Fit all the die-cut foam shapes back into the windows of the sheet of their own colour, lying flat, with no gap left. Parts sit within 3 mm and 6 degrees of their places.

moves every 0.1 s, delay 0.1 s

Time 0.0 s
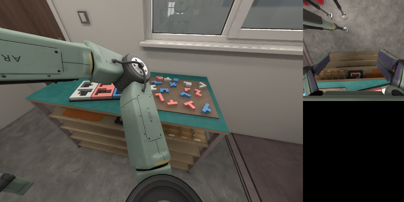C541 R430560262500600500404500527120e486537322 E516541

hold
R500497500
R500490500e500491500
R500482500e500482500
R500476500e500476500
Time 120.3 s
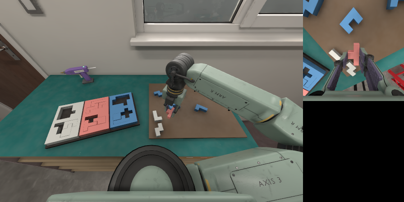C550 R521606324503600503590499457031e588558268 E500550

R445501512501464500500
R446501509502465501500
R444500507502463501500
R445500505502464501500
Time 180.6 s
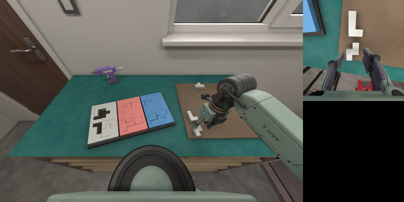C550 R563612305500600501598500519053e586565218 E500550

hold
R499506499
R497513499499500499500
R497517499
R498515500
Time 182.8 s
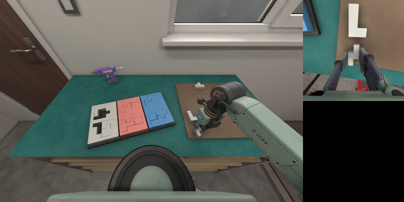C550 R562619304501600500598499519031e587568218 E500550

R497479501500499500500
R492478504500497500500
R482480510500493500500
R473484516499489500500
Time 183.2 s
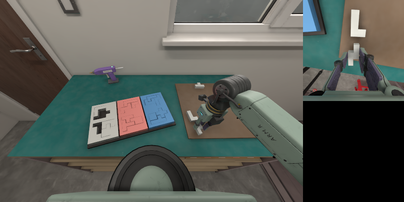C550 R560611305501600500598499522031e587562221 E500550

R461488522498484500500
R452491526498481499500
R445495529499478499500
R442498529499477500500
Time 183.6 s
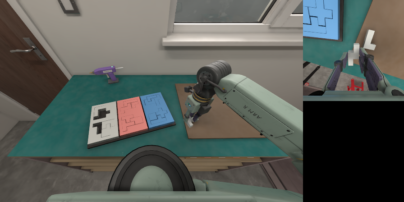C550 R546606313502600498592499540031e589557236 E500550

R441500526499477500500
R438501524499476500500
R438500521499477499500
R436500519499477499500
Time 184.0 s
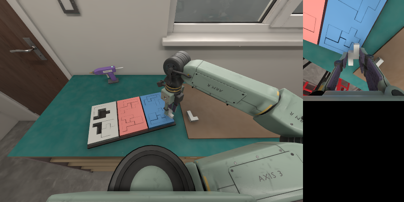C550 R522606324504600497574499567031e587552265 E500550

R437500515499477499500
R436500513500477500500
R435500510500477500500
R434500507500477499500
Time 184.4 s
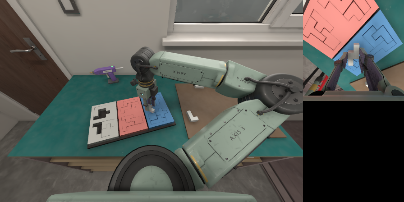C550 R493606331507600497545499590031e569547300 E500550

R434500504500476499500
R434500502500476499500
R434501500500477499500
R436502498500478499500
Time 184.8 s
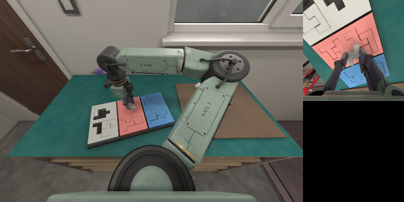C550 R469606333510599499516499599031e552545316 E500550

R440504497501479499500
R447505497501481499500
R456506498501484500500
R467506499500488500500
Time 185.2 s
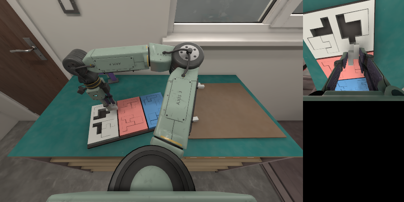C550 R442607331513599503484499599031e523545329 E500550

R479506500500492501500
R488505500
R495503500501498501500
hold
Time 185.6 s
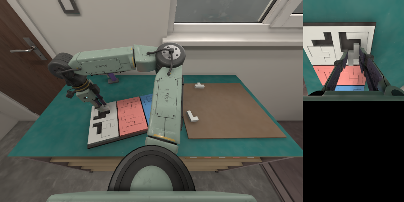C550 R434609331512599504474499597031e517546331 E500550

R500500500500500500500
hold
hold
R500504500
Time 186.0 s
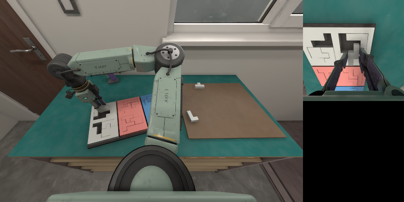C550 R433610331512599504474499596031e517546331 E500550

R499508499499501499500
R499510499
R499508499
hold
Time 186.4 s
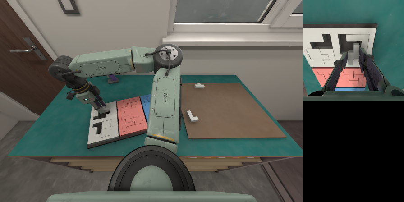C550 R433612331513599503474500597031e516548332 E500550

R499502500500500501500
R499502500499500505500
R501504501498500509500
R503507502498500509500
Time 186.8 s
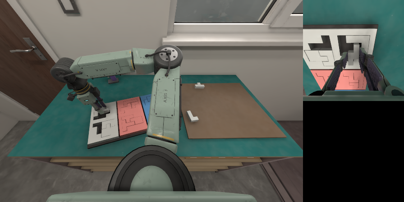C550 R433614331509600503474500597031e519550332 E500550

R503508502498500507500
R501506501
R501502501
hold
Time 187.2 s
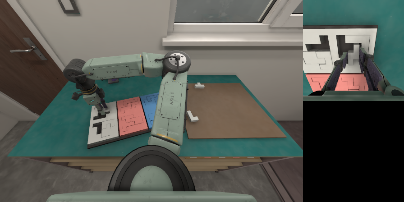C550 R434616331501600500474500597031e524553332 E500550

hold
R500500500500500500520
hold
hold
hold
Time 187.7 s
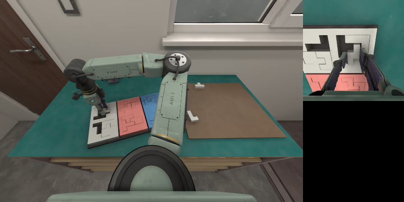C550 R434616331501600500474500597041e524553332 E500550

hold
hold
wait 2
R503494502500501500500
R508488503500502500524
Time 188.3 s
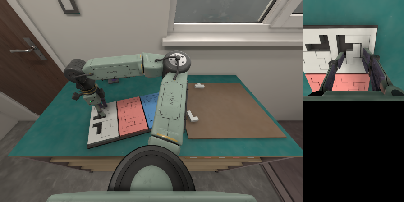C550 R434616331501600500474500597051e524553332 E500550

R518483507500506500500e518495493
R529483510500510500500e527494489
R542485516500514500500e539495484
R553487519500518500500e548496478
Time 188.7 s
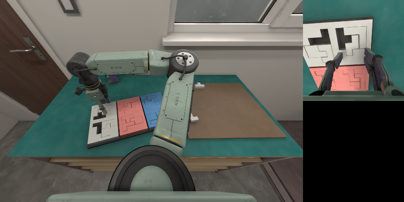C550 R440610334501600501482500598064e531551329 E500550

R560491521500521500500
R562494522500521500500
R564497524500522499500
R564499524499522499500
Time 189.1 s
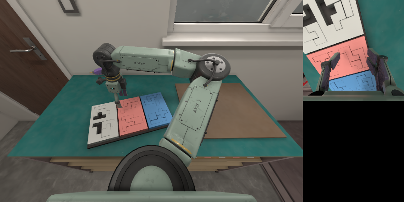C550 R467606343500600501513499599075e556550315 E500550

R564500524500522500500
R564500523500521500500
R564500523500522499500
R564500524500522499500
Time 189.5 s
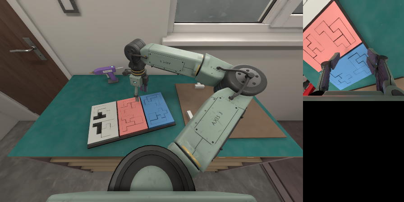C550 R493606353500600500543500590075e570552301 E500550

R564500524500522499500
R564500523500522500500
R563500523500522500500
R565500524500522499500
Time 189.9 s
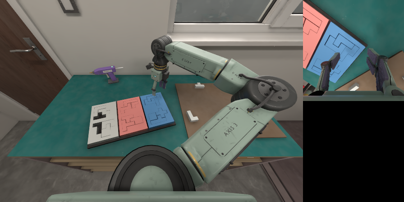C550 R520606362499600500569501572075e577553291 E500550

R564500524501522499500
R565500524501522499500
R565500524500522499500
R565500524500522499500
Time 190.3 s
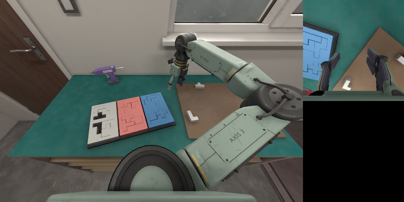C550 R542606371499600500586500551075e579553288 E500550

R562502524501521499500
R562504523501521499500
R557506522501520499500
R551508520501518499500
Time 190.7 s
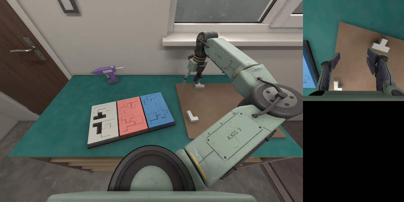C550 R569606380499600500597501522075e578555291 E500550

R542509517501515499500
R532510513500511499500
R520509509500507499500
R511507506501504499500
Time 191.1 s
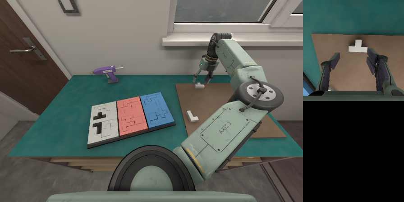C550 R588610387499600500600501499075e574559299 E500550

R505503504
R501501502
R499500501
hold
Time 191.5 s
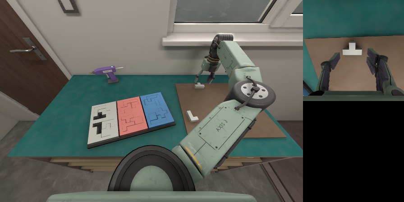C550 R591611388500600500600500497075e574560299 E500550

hold
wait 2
R499499501
hold
hold
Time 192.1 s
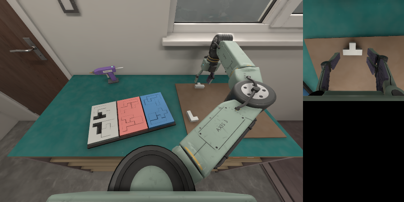C550 R590611388500600501600500497075e574559299 E500550

hold
R499507499
R498514497
R499518497499500500500
R499516499
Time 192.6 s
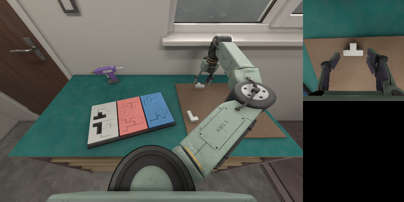C550 R590615387500600501600500497075e575561298 E500550

R499513500
R500509500
hold
R500502500
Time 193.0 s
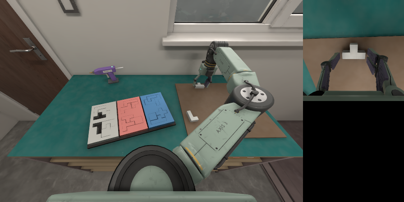C550 R590619387500600500600500497075e575563298 E500550

R500501500500500500474
hold
hold
hold
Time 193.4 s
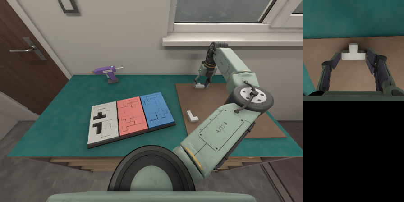C550 R590620387500600500600500497065e575563298 E500550

hold
hold
hold
hold
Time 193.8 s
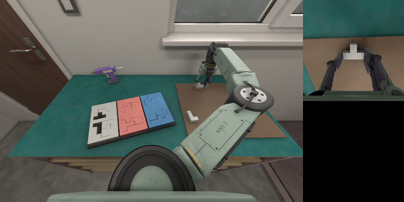C550 R590619387500600500600500497054e576563298 E500550

hold
hold
R500493500
R499484500
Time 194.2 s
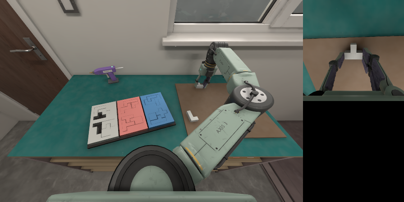C550 R590619387500600500600500497049e576563298 E500550

R496477499
R492476496
R482479492501499500500
R471482488
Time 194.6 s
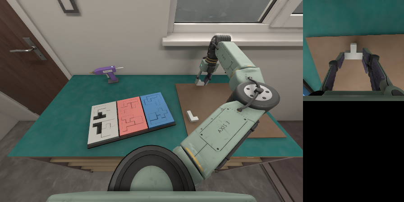C550 R587611386500600500600500497049e575559297 E500550

R459487483501498500500
R450491480501497500500
R444496477501497501500
R441498475500497501500e507497484
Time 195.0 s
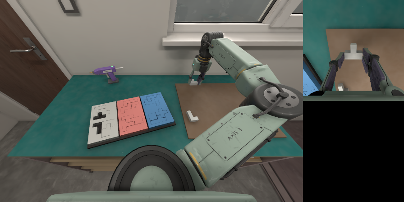C550 R570606379501600502600499501049e579554289 E500550

R441500475500497501500e504497490
R440500476501496501500
R439500475501497501500
R439500475501497501500
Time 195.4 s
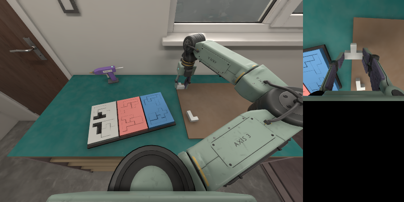C550 R543606368501600504600499505049e581551283 E500550

R439500475500497501500
R439500475500496501500
R440500475501496501500
R439500475501496501500
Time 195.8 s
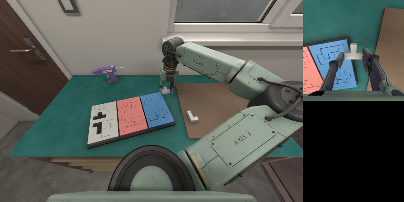C550 R518606358501600506599499510049e578547286 E500550

R440500475501497501500
R440500476500497501500e486508529
R439500475501497501500e483511533
R441501476501497501500
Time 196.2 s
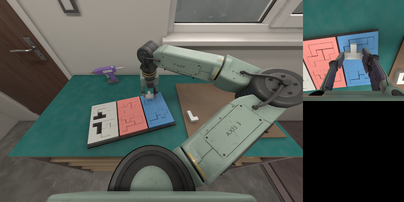C550 R494606348500600508599499515049e572548297 E500550

R439500475501496501500
R440500475500496501500e466505539
R440500475500497501500e462508541
R440502475501497501500e457501537
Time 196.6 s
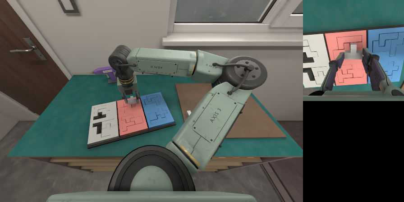C550 R472606339499600509598499519049e562546307 E500550

R439501475502497501500e450498535
R441503476501497501500e448508535
R446505478501497501500e449508530
R451508480501497501500
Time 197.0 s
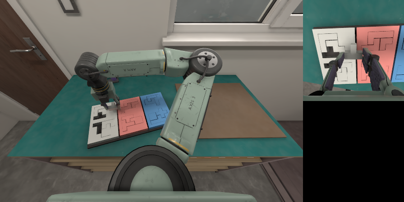C550 R445607328498599511597499523049e537548326 E500550

R460508483501497501500
R470508487
R481507492
R488505496
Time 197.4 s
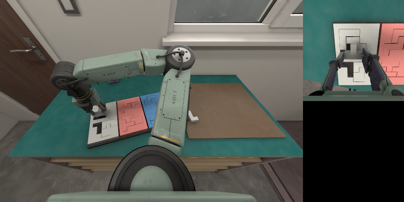C550 R432611322498599512597499526049e523548330 E500550

R494503498
hold
hold
R501500500500499500500
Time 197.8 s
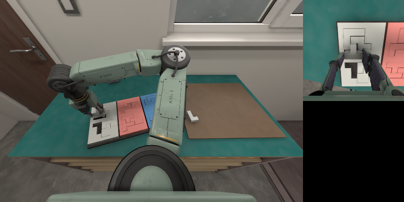C550 R430612322497599512597500526049e521548331 E500550

hold
hold
R501502500
R502505499500500501500
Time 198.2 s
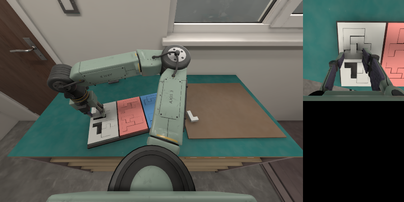C550 R431612322497599512596500527049e521548331 E500550

R502507499
R501506499
R500503499
R500501498
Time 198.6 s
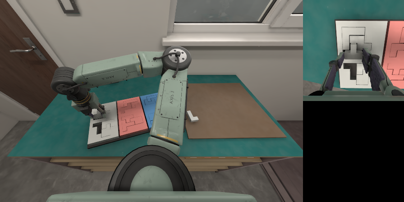C550 R431614321496599512596500527049e522549331 E500550

R500502500496500499500
R499504502492500497500
R499506503491500497500
R499507502493499498500
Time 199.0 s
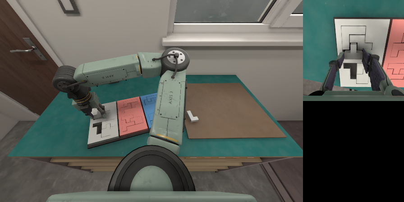C550 R431616322499600503596500527049e521552332 E500550

R500504501
hold
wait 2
R500500500500501500523
hold
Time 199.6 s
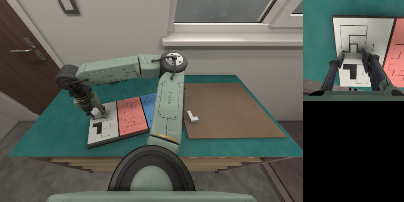C550 R431617322500600500596500527049e521553332 E500550

R500500500500500500500
hold
hold
hold
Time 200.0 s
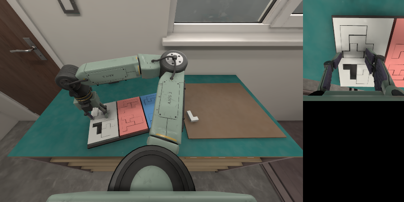C550 R431617322500600500596500527073e521553332 E500550

hold
hold
R503494500500501500500
R508487501500503500500
R517482502500507500503
